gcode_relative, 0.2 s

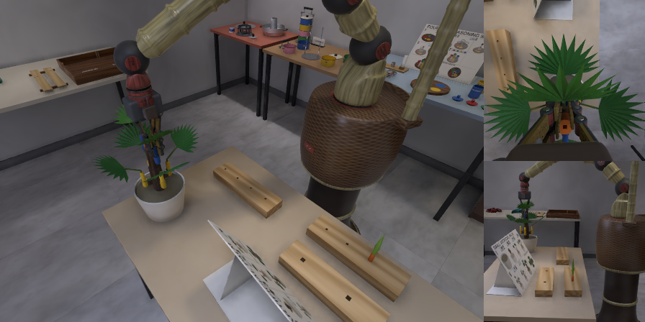R 783 -19 317, 0 1 -100, 95 31 0, 12. Camera 797 706 827, -30 -71 -64, -92 39 0

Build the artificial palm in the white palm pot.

G91 G1 X0.1 Y-0.2 Z-3.5 A0.0 B0.0 C0.0 S8.2
